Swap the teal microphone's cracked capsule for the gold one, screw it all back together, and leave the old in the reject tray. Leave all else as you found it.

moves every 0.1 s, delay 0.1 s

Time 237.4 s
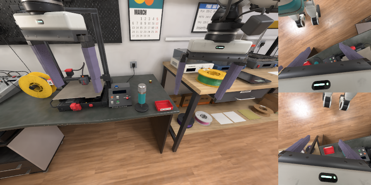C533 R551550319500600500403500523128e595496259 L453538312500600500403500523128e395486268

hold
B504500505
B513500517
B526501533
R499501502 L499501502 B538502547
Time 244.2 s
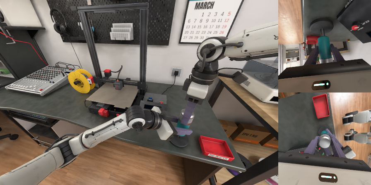C533 R550579318500600500442499418056e588489257 L555594318585548520477500597051e430594292

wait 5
L500500499
hold
hold
R500500500500478500500
R500500500500456500500
R500500500501448500500e518519506
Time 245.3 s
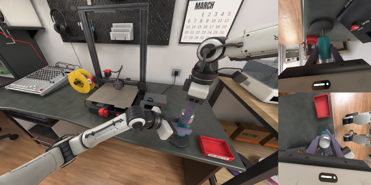C533 R550579318500600500453499411050e589490257 L555594318585548520477500597047e431594292

R500500500501448500500
R500500501500448500500
R500500500501448500500
R500500500501448501500
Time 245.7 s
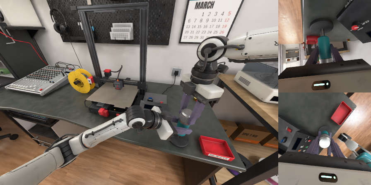C533 R550579318500600499531499405050e595497260 L555594318585548520477500597047e430594292

R500500500500448500500
R500500500500448501500
R500500500500448501500
R500500500500448501500e505508502
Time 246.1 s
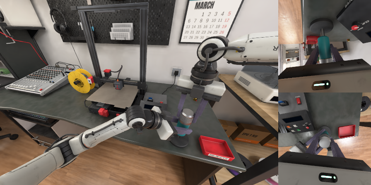C533 R550579318500600500590500456050e599503261 L555594318585548520477500597047e431594292

R500500500500449501500
R500500500500449501500
R500500500500448501500
R500500500500448501500
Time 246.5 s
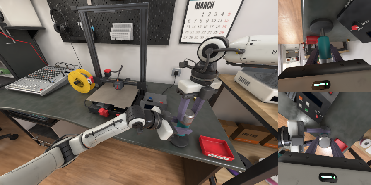C533 R550579318501600500595499533050e601507263 L555594318585548520477500597047e431594292

R500500500499448501500
R500500500499448500500e502507502
R501500500499448500500
R501500500499448500500e501505502
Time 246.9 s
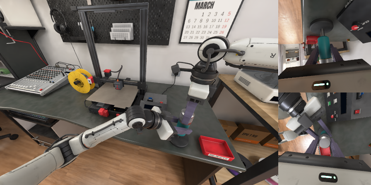C533 R550579318500600501542499591050e602511264 L555594318585548520477500597047e431594292

R501500500499448500500
R501500500499448500500e501505502
R501500500499448500500
R501500500499448500500
